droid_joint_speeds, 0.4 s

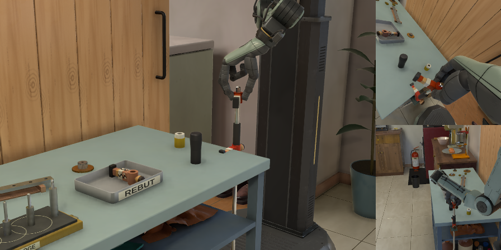R joints -39 12 90 -38 -108 94, 509 192 158, 0 0 -100, 42 -91 0, 16, tips 20 37 148, 30 71 149, 9 72 149, -14 52 67. Torso joints 829. Camera 1701 1033 482, -73 -63 -28, -65 76 1

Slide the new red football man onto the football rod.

[0.04, 0.22, -0.54, 0.16, -0.12, 0.74, 0.99, 0.000, 0.005, -0.003, 0.000, -0.003, 0.000, 0.000, -0.003, 0.000, 0.000, 0.000, 0.000, 0.000]
